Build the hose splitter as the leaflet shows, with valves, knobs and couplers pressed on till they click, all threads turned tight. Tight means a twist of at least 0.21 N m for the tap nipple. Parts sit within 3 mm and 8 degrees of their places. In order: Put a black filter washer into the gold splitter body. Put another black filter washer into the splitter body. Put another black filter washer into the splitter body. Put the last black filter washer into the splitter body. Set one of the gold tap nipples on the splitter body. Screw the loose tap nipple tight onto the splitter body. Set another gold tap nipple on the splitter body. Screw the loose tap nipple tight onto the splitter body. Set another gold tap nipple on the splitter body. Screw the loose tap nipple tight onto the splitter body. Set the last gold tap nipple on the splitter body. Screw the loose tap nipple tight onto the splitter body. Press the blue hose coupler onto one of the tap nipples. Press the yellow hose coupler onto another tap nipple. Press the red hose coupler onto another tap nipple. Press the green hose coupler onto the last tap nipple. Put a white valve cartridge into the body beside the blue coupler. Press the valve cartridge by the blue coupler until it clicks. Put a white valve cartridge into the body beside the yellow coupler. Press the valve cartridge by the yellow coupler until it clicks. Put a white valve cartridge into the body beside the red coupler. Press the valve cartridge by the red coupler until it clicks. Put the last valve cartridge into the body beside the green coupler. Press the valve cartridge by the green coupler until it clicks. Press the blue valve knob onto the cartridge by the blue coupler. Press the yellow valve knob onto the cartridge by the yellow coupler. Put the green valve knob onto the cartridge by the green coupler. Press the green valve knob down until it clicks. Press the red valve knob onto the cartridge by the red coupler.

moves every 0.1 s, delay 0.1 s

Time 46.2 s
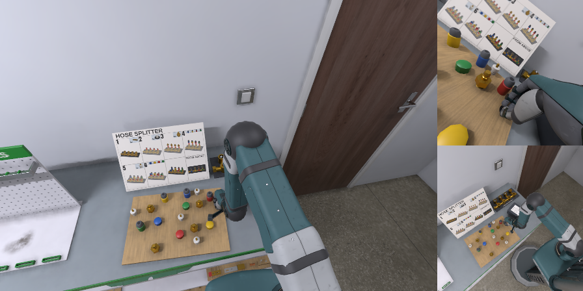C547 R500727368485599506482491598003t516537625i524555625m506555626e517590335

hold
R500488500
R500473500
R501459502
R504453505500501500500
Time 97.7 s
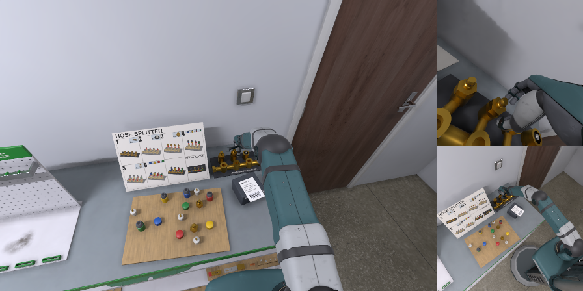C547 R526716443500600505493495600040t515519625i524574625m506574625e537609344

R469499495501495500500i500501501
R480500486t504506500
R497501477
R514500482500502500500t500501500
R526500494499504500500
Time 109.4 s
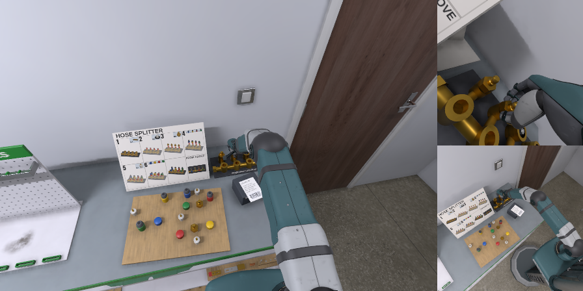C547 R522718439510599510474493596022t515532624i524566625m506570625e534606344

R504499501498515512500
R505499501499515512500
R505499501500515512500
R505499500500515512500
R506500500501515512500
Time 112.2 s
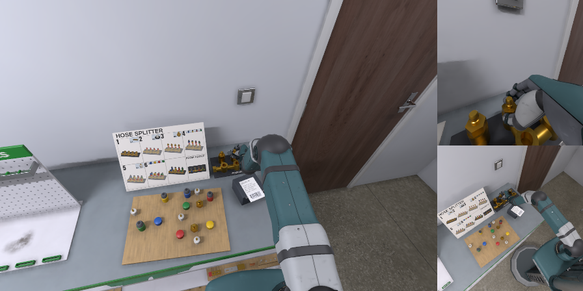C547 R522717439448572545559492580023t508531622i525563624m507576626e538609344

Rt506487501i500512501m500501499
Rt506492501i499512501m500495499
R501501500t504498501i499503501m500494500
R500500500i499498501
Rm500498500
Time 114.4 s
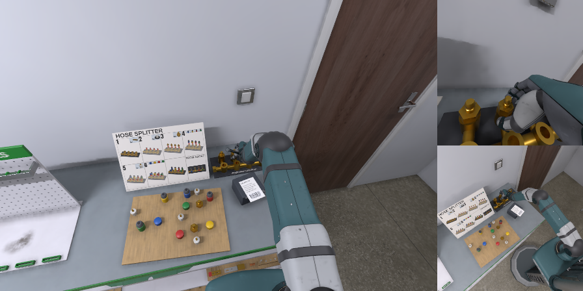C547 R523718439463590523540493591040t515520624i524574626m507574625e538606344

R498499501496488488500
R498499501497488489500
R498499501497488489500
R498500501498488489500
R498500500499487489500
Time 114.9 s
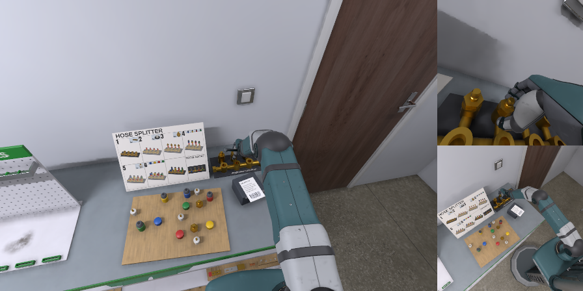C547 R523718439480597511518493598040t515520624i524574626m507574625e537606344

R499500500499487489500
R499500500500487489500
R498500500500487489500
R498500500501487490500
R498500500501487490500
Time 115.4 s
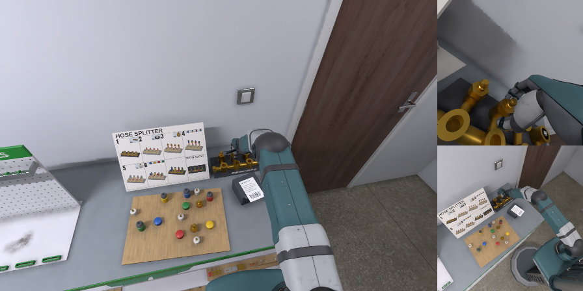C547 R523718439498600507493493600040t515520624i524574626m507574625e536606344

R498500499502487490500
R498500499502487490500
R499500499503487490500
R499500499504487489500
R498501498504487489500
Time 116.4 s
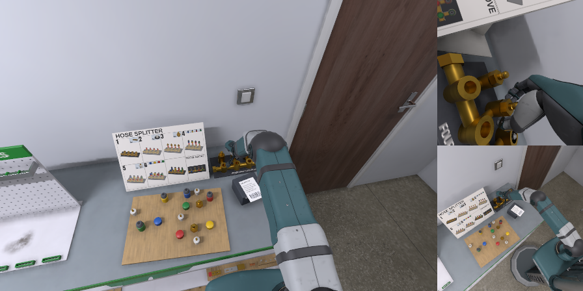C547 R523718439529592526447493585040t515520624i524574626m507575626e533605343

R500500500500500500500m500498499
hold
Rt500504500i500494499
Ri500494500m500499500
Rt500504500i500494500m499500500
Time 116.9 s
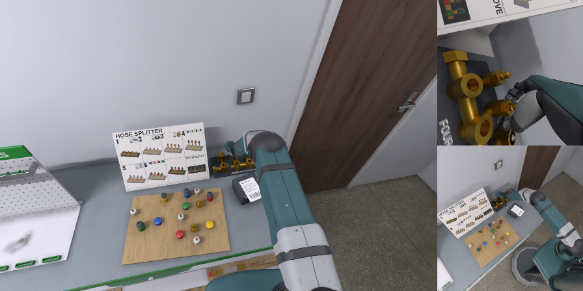C547 R522718439530591527445493583037t515521624i524572625m507574625e533605343

Rt500504500i500501500m499500500
Rt500504500i500501499m500499500
Rt500504500m501500500
Rt500504500
Rt500504500
Rt500504500i500501500
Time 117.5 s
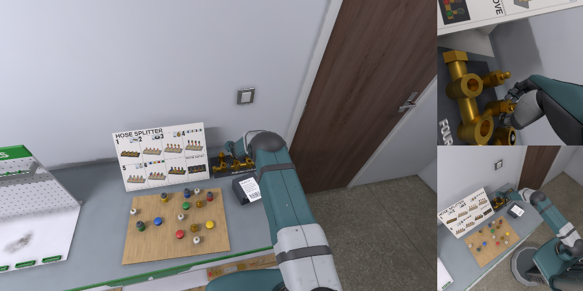C547 R522718439530591527445493583030t515529624i524573625m507575625e533605343

Rt500499500
Rt501514496i499492499m499492498
Rt503529488i498484497m499484495
Rt505539480i497479494m499479492
hold
Rt506538481i498479494m499479492
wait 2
R501498501498505505500
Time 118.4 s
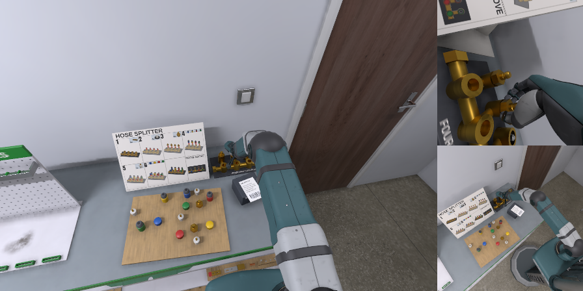C547 R522718439530591527445493583025t515532624i524570625m507573625e533605343

R502497502495510509500
R502497502494513511500
R502497502495514511500
R503497501496514512500t508539480i497482494
R502497501496514511500
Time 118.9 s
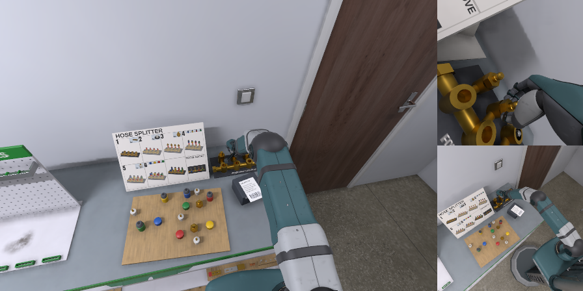C547 R522718439518597515463493593024t512532624i525569625m506572625e534606343

R502497502497514511500
R503497502498514511500t512538480i496481494
R503497501498514511500
R503497501498514511500
R503497501499514511500t516538480m499482493
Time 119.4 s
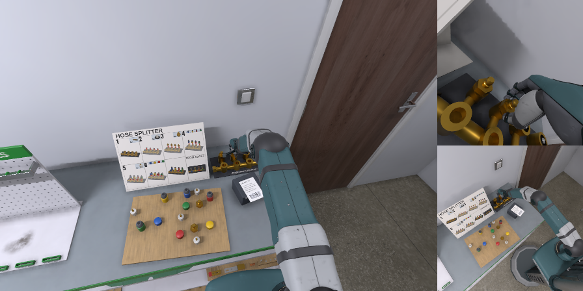C547 R522718439501600507487493599022t507533623i525568625m506571624e535606344

R504497501500514512500
R504498501501515512500
R505498501501515512500t520538480i496481493
R505498500502514512500
R505498500502514512500t524537480m500481493
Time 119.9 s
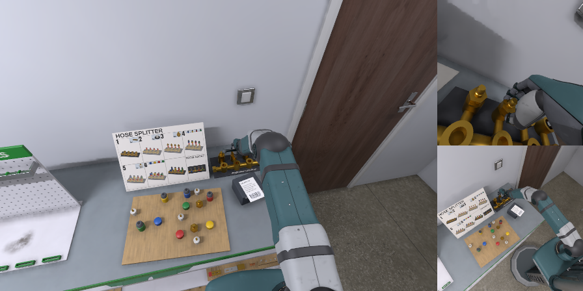C547 R522718439483598509513493599020t504534622i526568625m506571624e536606344

R506498500503514513500
R506499499504514513500t526537480i495480493
R505499499505514513500
R505499499505514514500t527537479i494478491m498480492
R505500499506514514500
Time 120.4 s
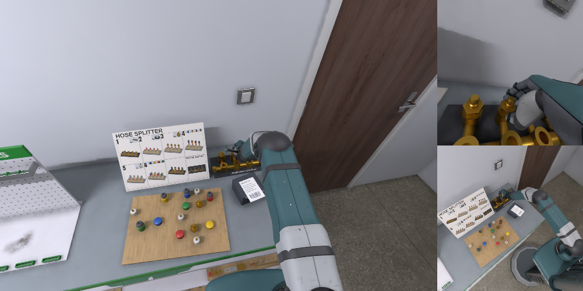C547 R522718439466592521536493593020t503536621i526569626m507572625e537605344

R506500499507513514500
R506500499505509509500
Rt528535481
Ri494474490
Rt517533484i496483494m500481492
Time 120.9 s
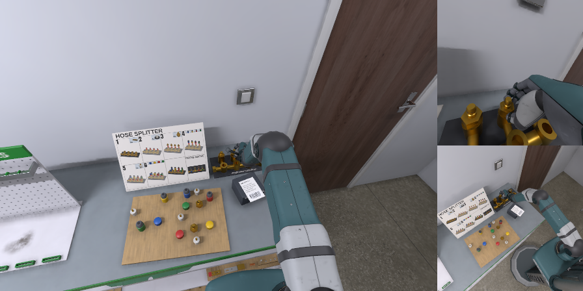C547 R522717439456584532549492587017t503537621i525567624m506572625e537606344

R503503501t513525490i497488497m500485495
Rt505509498i499496499m500495499
Rt501499500i500502500m499501500
Rt502497500i500504500m499503500
Rt502495500i500507500m500505499
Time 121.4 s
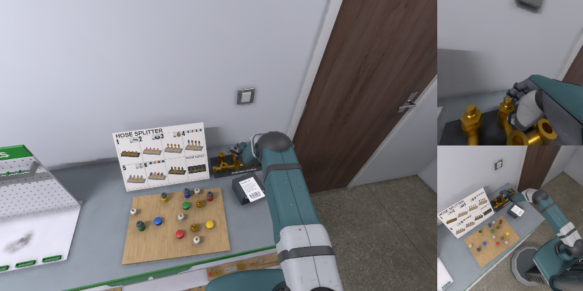C547 R523717439456584533550492586019t500535620i525566624m506573626e538606344

Rt509486502i500512501m500507499
Rt512484504i499513502m501502500
R501502499500500500500t515485503i499506501m501497500
Rt508495502i499497501
Rt503501500i500495500m500497500
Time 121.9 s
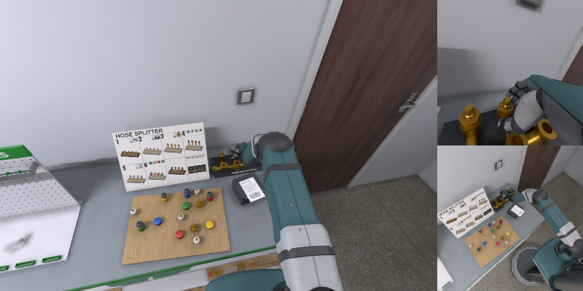C547 R523717439456584533550493586045t514517624i524579625m506576625e538606344

Rt500503500i500496500
hold
hold
R500486500t500499500i500502500m500502500
R499470500
R498455498500499499500
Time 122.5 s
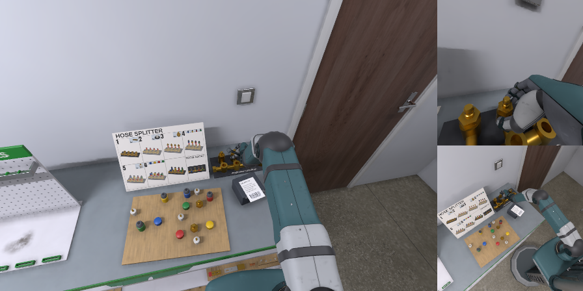C547 R523714439456584533550493586041t515519624i524575626m506575625e538601343

R495451493499497497500
R488460483499493494500
R481475473499489491500
R477492467499486489500
R476503466499485488500
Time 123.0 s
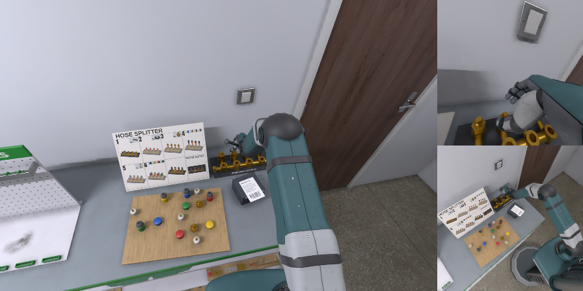C547 R519696432460587528541489591043t515518624i524576626m506576625e536585337

R476508467499485488500
R476509467499485489500
R476509467500485489500
R477509467500485489500
R477509468500485490500
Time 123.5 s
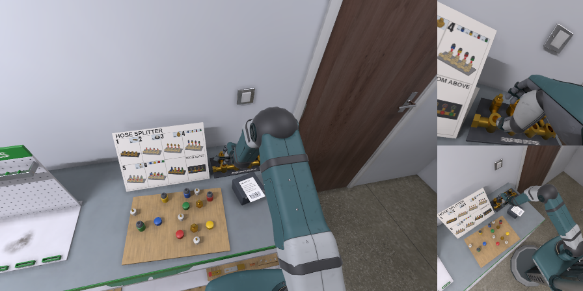C547 R508699414473594519513484598043t515518624i524576626m506576625e530579333

R477509468500485490500
R477508468500485490500
R477508468501484490500
R478509468501484490500
R479509469501484490500
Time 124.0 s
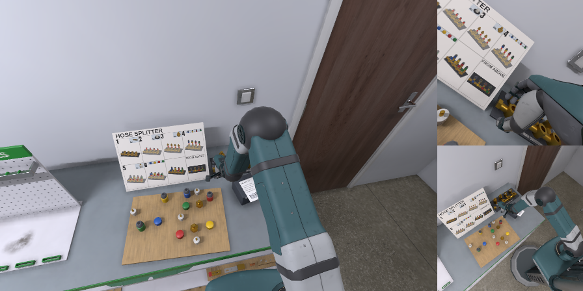C547 R498704398487598515483483597043t515518624i524576626m506576625e523576330

R479509469501484491500
R478508469501484491500
R479508469501484491500
R479508470502484492500
R480508470502484492500
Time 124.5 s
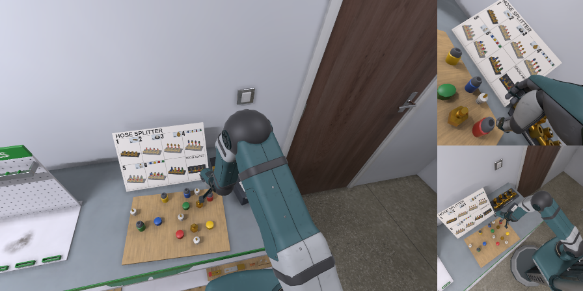C547 R488708382500599515453487587043t515518624i524576626m506576625e515576327

R481508471502485492500
R484507476502487493500
R488505482501490495500
R493503490
R496501496
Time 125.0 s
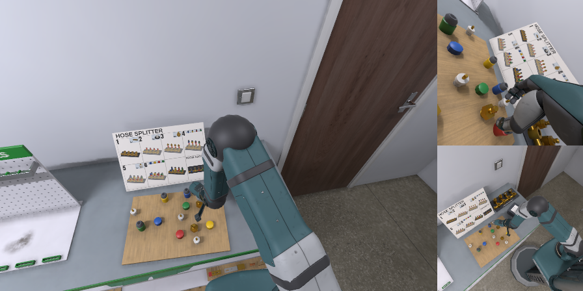C547 R480712369509597520431491572043t515518624i524576626m506576625e507576324

R499500499500500500500
hold
hold
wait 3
R500508499
R500517499
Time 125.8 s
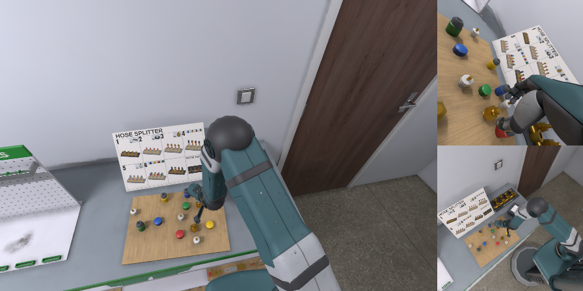C547 R479712368509597520431491572043t515518624i524576626m506576625e507576324

R500525499
R501527499
R501523499
R500517499
R500509500
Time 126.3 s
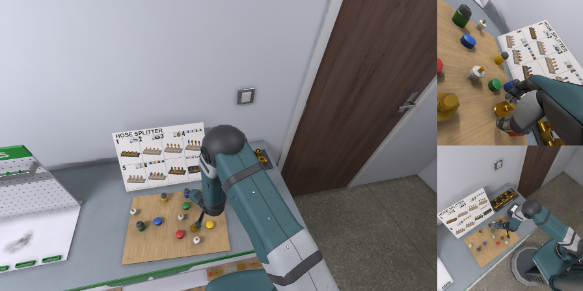C547 R479724368509598520431492572043t515518624i524576626m506576625e504587328

hold
hold
hold
Rt500504500i500494500m500496500
hold
Rt500504500i500494500m500496500
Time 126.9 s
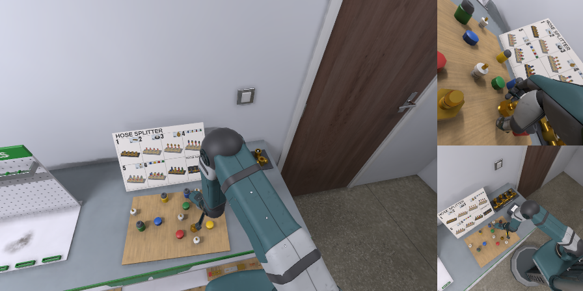C547 R479726368509598520431491572041t515519624i524575626m506575625e503589329

Rt500504500i500501500m500496500
Rm500496500
Rt500503500m500496500
Rt500503500m500501500
Rt500504500
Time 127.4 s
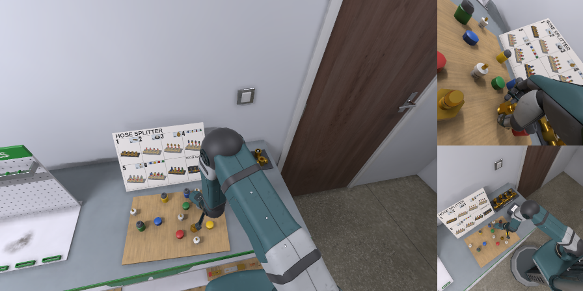C547 R479726368509598520431491572032t516524624i524573626m506569625e503589329

Rt500506499i499495499m500496499
Rt502522493i498487497m500487496
Rt503535485i498480494m499480492
Rt504538482i498481494m499479491
Rt503535484
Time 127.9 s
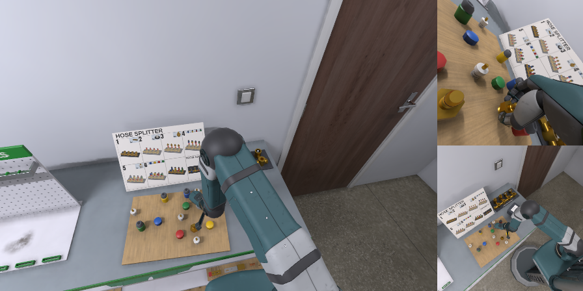C547 R479726368509598520431491572024t516529623i524567624m506568625e503589329

Rt502528489i498489497m500482493
Rt501526490i498490497m500483494
hold
hold
R500486500
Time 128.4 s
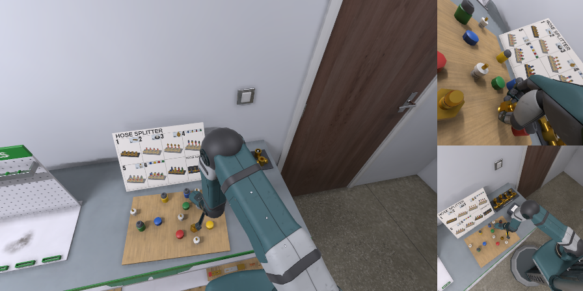C547 R479726368509598520431491572023t517530624i524566624m506569625e503589329

R500472501
R503459504500501500500t501528489i498488497m499482493
R509456510500503500500t501526490i498489497m499483493
R518466523500506500500t501528489i498488497m499482493
R527481534500509500500t501532486i498486496m500480491
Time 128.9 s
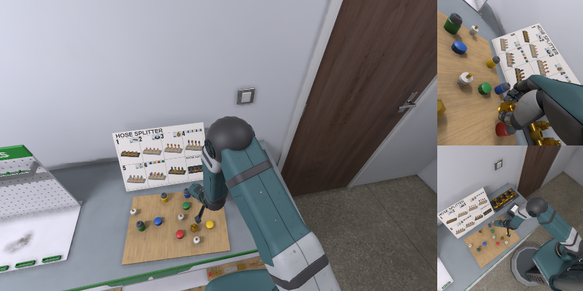C547 R481711370509597520432491573023t517530624i524566625m506568625e508576324

R533493541500510500500t502535483i497484495m500478490
R535498543500510500500t502537482i497484494m500477489
R536501543500510500500
R536501543500510500500
R536501543500509500500
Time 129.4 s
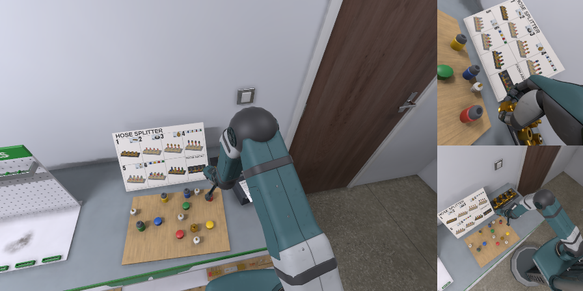C547 R496707389512598518446491583022t517530623i524565624m505568625e519575328

R536501543500508500500
R536501542501508500500
R536501542501508500500
R536501542501507500500
R536501542500507500500
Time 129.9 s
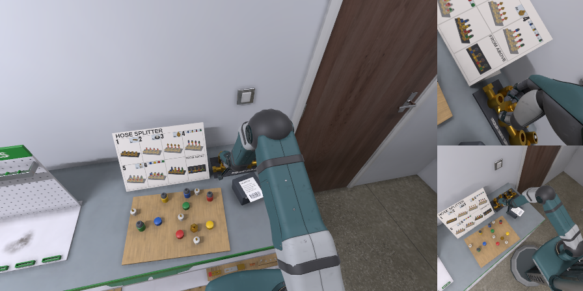C547 R516708413515598516461492591022t517530623i524565624m505568625e532583336

R535501543500507500500
R535501543501506500500
R535501542501506500500
R533502539501506500500
R525508529501504500500
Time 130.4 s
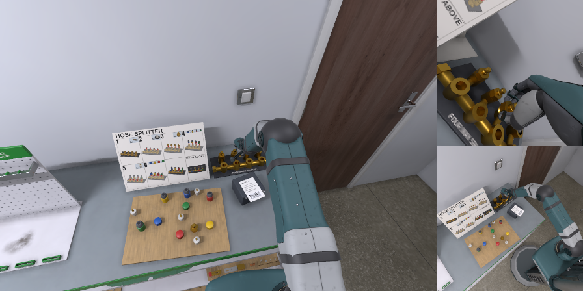C547 R532708433517598514471492595022t517530623i524565624m505568625e539593341

R516513518501502500500
R507510508
hold
hold
Rt500531486i498488496m500480491
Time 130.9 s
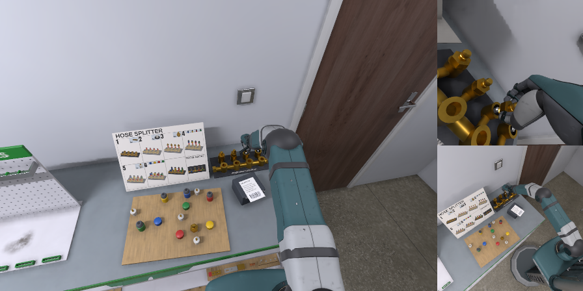C547 R540712442518598513475491596022t517530623i524565624m505568625e542603343

R500500500500500500500t498525490i499491497m500483493
hold
hold
hold
R498505501
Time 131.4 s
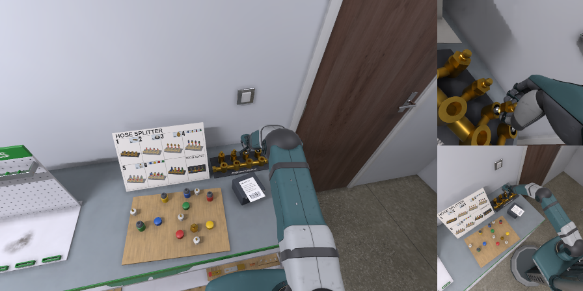C547 R540712442518597513475491596023t515529623i524565624m506568625e542603344

R496511502500499500500
R496513501
R498510500
R500505500
hold
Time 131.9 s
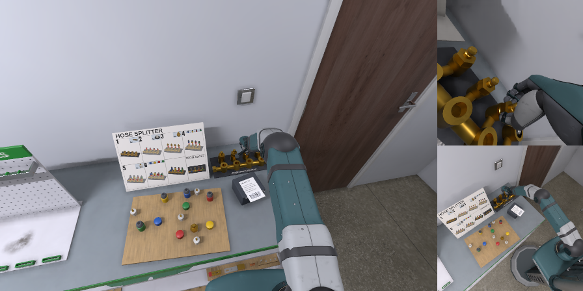C547 R538717443518597514474491596022t514529623i524565624m506569625e542607344

Rt502530488i498490497m500480491
Rt503534485i497488496m500478490
Rt502528489i498490497m500482492
Rt500510497i499496499m500494498
Rt500499500i501501500m499501500
Rt500497500i500503500m500503500
Rt500495500i500505500m500505500
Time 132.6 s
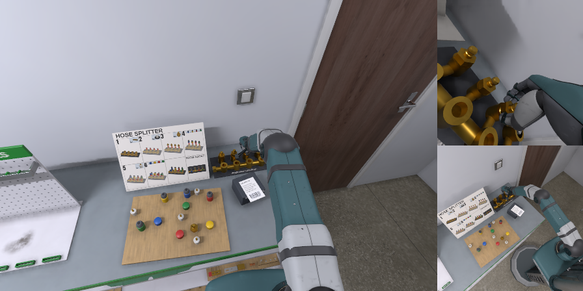C547 R538717443518597514474491596026t514528623i524566624m505570626e542607344

Rt500490501i500509501m500507500
R501500500t501492501i500509501m501504500
Rt501496501i500503501m501500500
R500500500
hold
hold
